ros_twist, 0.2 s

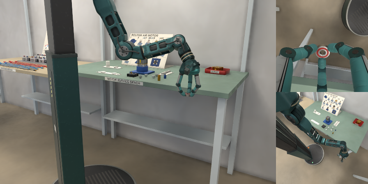R 401 -324 867, 0 0 -100, -23 97 0, 27, tips 0 -20 152, 19 11 152, -20 11 153. Base. Camera -311 -1171 1166, 45 86 -26, 89 -46 0

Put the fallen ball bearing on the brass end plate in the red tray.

twist: {linear: {x: 0.034, y: 0.038, z: 0.214}, angular: {x: -0.01, y: -0.01, z: 0.08}}
gripper: {position: 0.012}
thumb: {thumb_x: 0.000, thumb_y: 0.000, thumb_z: 0.000}
index: {index_x: 0.000, index_y: 0.000, index_z: 0.000}
middle: {middle_x: 0.000, middle_y: 0.000, middle_z: 0.000}
cmd_vel: {linear: {x: 0.000, y: 0.000}, angular: {z: 0.00}}
